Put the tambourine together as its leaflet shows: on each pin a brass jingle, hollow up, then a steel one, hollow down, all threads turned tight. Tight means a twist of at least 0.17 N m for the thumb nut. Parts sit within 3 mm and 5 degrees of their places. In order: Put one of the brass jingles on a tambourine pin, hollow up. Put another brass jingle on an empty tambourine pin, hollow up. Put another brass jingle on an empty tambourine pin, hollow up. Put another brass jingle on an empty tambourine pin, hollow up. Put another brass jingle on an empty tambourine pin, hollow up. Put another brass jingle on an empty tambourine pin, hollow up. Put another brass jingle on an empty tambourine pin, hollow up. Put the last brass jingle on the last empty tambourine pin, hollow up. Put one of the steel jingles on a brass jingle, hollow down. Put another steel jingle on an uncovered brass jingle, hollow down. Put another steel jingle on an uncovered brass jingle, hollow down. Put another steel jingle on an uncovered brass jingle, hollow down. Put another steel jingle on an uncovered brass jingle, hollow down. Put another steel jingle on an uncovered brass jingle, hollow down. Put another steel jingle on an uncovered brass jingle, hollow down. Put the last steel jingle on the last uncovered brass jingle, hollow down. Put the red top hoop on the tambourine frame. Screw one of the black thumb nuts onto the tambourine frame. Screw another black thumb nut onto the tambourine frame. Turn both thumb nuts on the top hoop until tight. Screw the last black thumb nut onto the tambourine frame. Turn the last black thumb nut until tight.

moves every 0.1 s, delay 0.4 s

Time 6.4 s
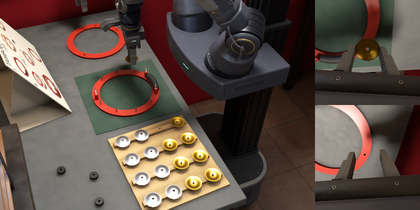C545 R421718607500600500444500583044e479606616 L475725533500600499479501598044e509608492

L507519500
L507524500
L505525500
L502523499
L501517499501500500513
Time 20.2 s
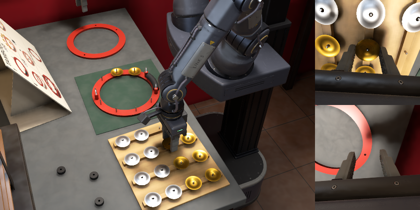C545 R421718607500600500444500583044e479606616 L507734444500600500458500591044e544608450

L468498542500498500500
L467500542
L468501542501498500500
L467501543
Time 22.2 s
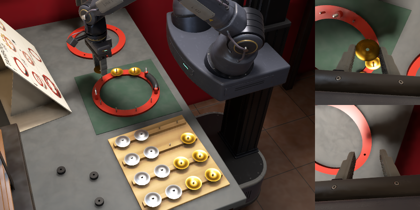C545 R421718607500600500444500583044e479606616 L448724519500600500448500585044e501617486

hold
hold
L502499499
L502499498
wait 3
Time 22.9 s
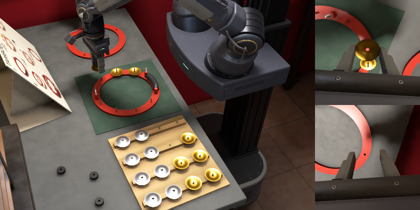C545 R421718607500600500444500583044e479606616 L446725521500600500448500585044e500618488

L504509502
L506520504
L506527503
L504526501
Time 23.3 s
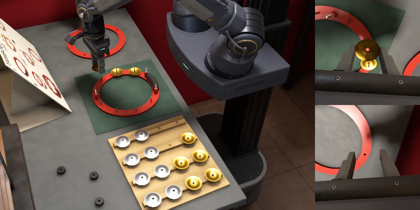C545 R421718607500600500444500583044e479606616 L446724520500600500448500585044e500618488

L503523500
L502518500500500500513
L501509500
hold
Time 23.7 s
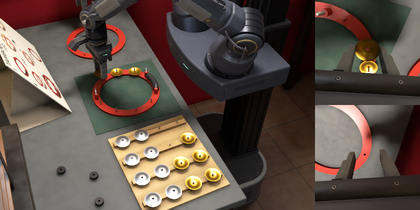C545 R421718607500600500444500583044e479606616 L448733521500600500448500585044e498621490

hold
L501497499
L501487500
L503475498
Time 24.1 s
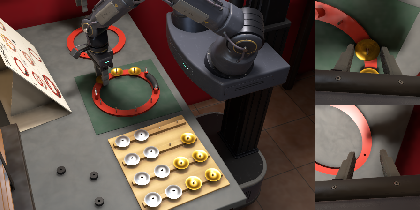C545 R421718607500600500444500583044e479606616 L448739522500600500448500585055e494624491

L510465492
L519465482500501500500
L530476471501502500500e529477473
L538491464e528481470
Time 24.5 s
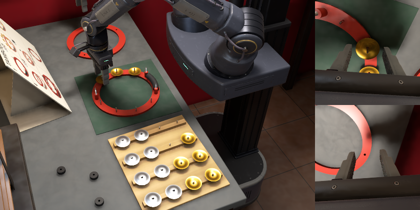C545 R421718607500600500444500583044e479606616 L448736521500600500447500585057e495624491

L541498460500502500500e528484473
L542499459e530484476
L543500459500502500500e532486476
L542499460500502500500e532488478
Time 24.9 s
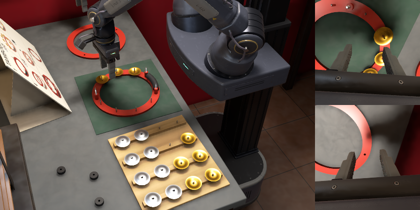C545 R421718607500600500444500583044e479606616 L457725513500600500449500586057e505613484

L543499459e534489479
L543500459500502499500
L542500460
L542500460499502500500
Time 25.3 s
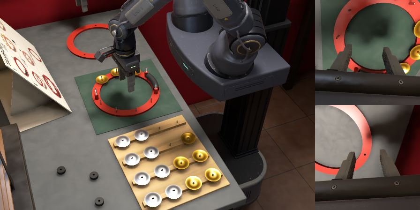C545 R421718607500600500444500583044e479606616 L474724496499600500451499587057e518607473

L542499460499502500500
L542499460
L542500459500501500500
L541501462500502500500
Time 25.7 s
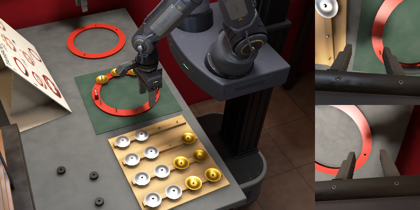C545 R421718607500600500444500583044e479606616 L492724480500600501453499589057e533602465

L537503465
L533507469499502499500
L523512478
L515514486500501500500
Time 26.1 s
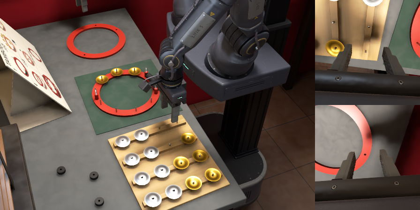C545 R421718607500600500444500583044e479606616 L509724463499600500456499590057e549599461

L507510494
hold
hold
hold
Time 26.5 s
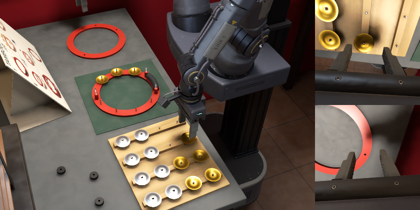C545 R421718607500600500444500583044e479606616 L521728452500600500458500591057e556599459

hold
hold
L500499501
hold
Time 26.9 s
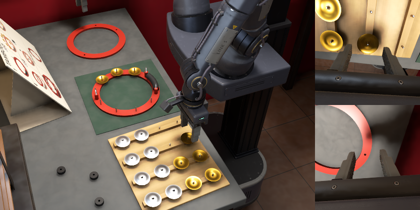C545 R421718607500600500444500583044e479606616 L522730451499600500458499591057e555601457

L500500501
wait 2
L501507500
L501515500
L500517500
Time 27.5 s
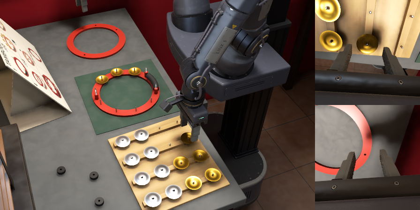C545 R421718607500600500444500583044e479606616 L521730451499600500458500591057e555601458

L500514500
L500508500
hold
hold
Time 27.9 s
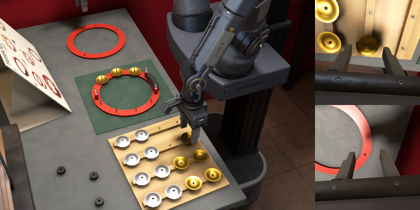C545 R421718607500600500444500583044e479606616 L521733451500600500458500591057e552602456

L501499500500500500483
hold
hold
hold
